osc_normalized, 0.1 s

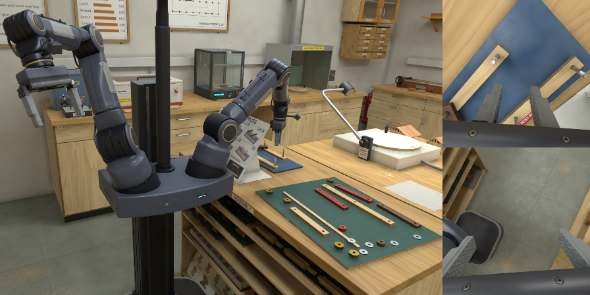R 254 -389 441, 35 20 -91, 50 -86 0, 110. L -131 669 111, 1 0 -100, 60 -80 0, 36. Base. Camera 1176 -498 675, -80 50 -33, 52 85 4

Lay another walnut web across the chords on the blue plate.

[0.003, 0.000, -0.001, 0.000, 0.000, 0.000, -1.00, 0.171, 0.018, 0.000, 0.004, 0.003, -0.077, 0.35, 0.000, 0.000, 0.000]
